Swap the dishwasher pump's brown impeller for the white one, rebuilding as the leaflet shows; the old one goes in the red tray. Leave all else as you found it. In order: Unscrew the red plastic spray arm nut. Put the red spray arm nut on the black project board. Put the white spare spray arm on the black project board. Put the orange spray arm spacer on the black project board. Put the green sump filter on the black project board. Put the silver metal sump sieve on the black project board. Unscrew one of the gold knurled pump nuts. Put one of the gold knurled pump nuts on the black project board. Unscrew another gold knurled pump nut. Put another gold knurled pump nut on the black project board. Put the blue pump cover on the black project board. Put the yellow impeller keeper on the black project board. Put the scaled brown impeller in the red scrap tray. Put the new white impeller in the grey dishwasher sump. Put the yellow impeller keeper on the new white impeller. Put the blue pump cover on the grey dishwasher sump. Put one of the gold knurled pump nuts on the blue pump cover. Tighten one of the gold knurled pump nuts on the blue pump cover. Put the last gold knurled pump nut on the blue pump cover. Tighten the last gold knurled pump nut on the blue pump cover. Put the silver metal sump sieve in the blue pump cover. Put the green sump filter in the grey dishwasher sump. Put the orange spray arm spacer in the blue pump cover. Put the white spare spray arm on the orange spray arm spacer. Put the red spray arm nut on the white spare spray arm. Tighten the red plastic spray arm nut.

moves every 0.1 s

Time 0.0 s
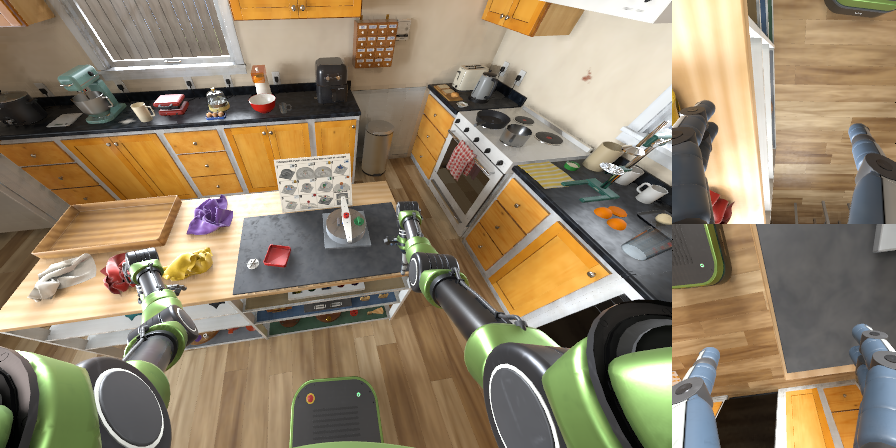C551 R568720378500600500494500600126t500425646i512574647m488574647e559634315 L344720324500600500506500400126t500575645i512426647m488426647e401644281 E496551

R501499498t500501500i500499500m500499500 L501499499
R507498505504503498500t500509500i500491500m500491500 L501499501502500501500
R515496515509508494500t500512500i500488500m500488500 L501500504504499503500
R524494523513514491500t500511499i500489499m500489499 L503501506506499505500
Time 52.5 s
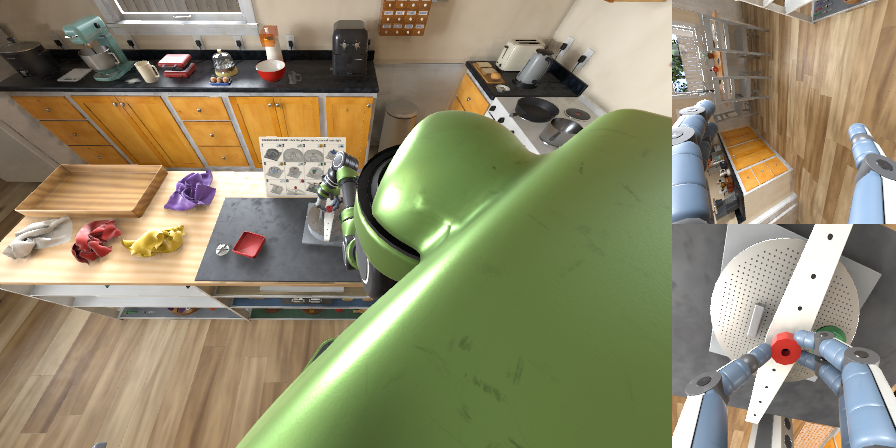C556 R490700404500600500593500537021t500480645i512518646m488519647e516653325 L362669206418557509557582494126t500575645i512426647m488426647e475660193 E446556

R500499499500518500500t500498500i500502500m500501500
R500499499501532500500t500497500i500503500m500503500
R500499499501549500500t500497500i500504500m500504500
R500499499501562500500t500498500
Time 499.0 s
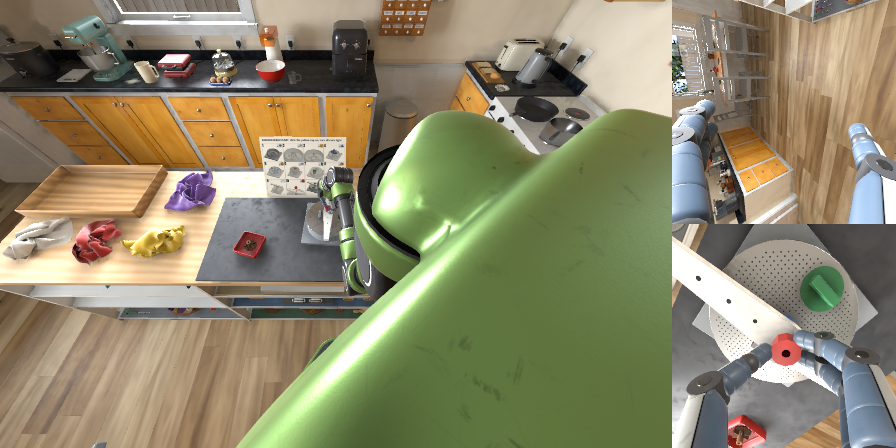C556 R489700405500600498561499421020t500481645i512518646m488519647e516659308 L362669206418557509557582494126t500575645i512426647m488426647e474660193 E446556

hold
hold
hold
hold
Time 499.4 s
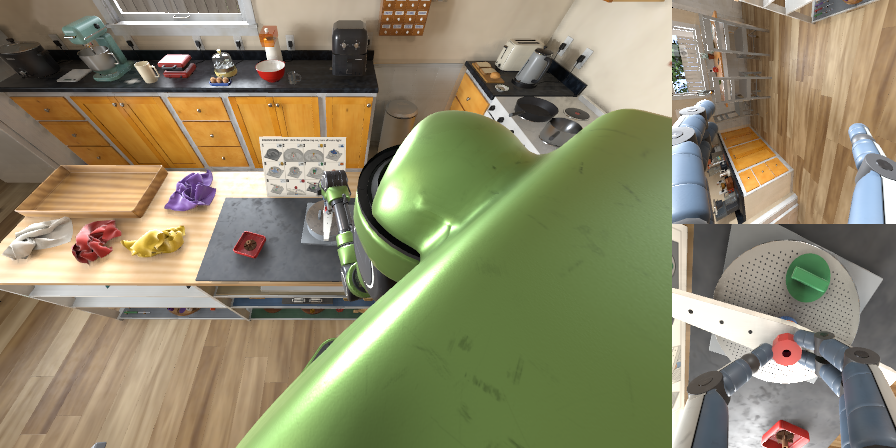C556 R489700405500600500540500409020t500482645i512518646m488520647e515660306 L362669206418557509557582494126t500575645i512426647m488426647e474660193 E446556

hold
R500499499500500500500
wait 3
R500499499500498500500t500505499i500497499m500493498
R499499499500494500500t500501500i500499500m500499500
R499499499500481500500t500499500i500501500m500501500
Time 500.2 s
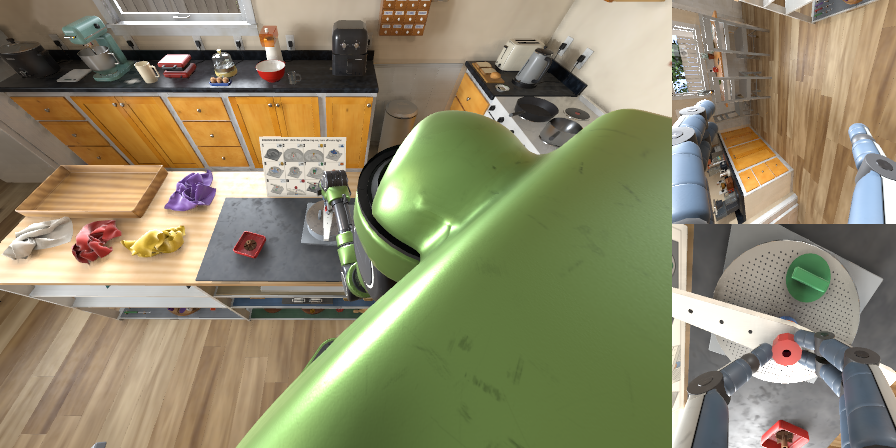C556 R489700405500600500541500409021t500481645i512518646m488520647e515660307 L362669206418557509557582494126t500575645i512426647m488426647e474661193 E446556

R499499499500465500500t500498500i500503500m500502500
R499499498500449500500t500496500i500503500m500503500
R500499498500437500500i500503500m500504500
R500499499500430501500
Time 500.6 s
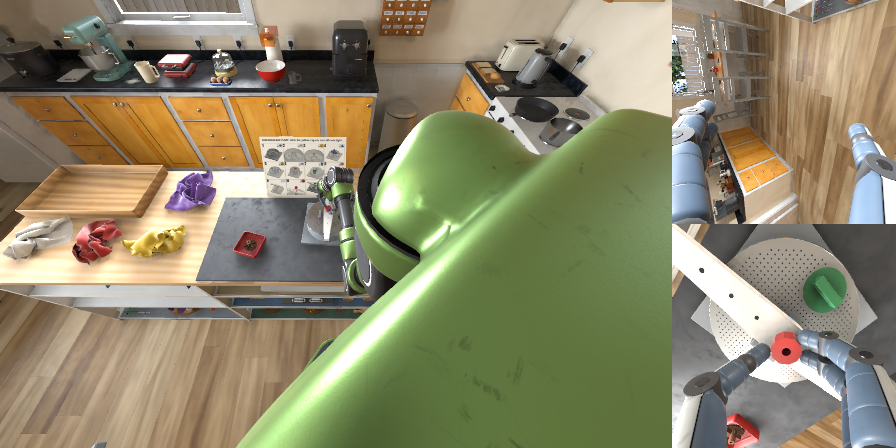C556 R489700405501600499579499439028t500477645i512522647m488524647e517659311 L362669206418557509557582494126t500575645i512426647m488426647e474660193 E446556

R500498499500427501500
R500498499500426501500t500499500i500501500
R500498498500429501500t500498500m500500499
R500498498499449502500i500501500
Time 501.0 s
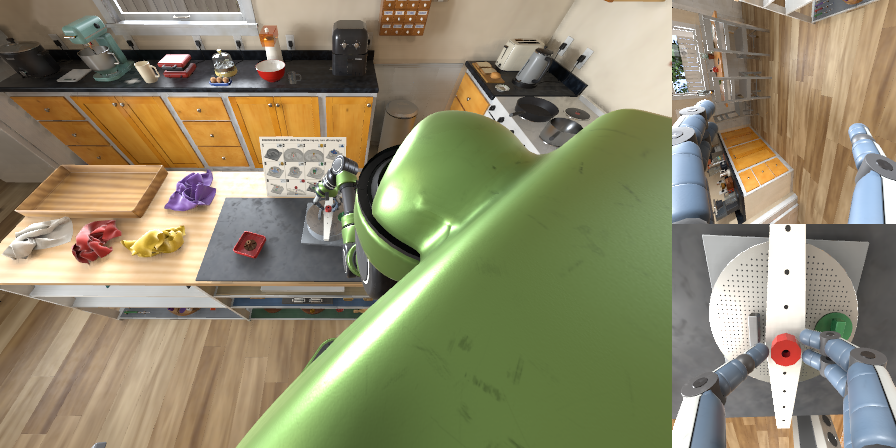C556 R489700405501600501599499516031t500476645i512524647m488525647e516654322 L362669206418557509557582494126t500575645i512426647m488426647e474660193 E446556

R500498498499472501500
hold
R500498499500497500500
hold
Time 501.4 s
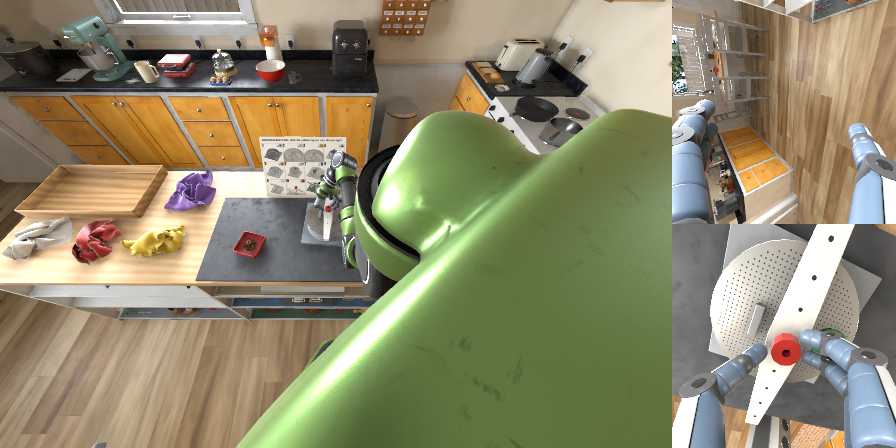C556 R489700405500600500592500540033t500475645i512524647m488525647e516652326 L362669206418557509557582494126t500575645i512426647m488426647e475660193 E446556

R500499499
hold
Rt500504500i500495500m500495500
R501499499500502500500
R501499498500503500500t500504500i500495500m500495500
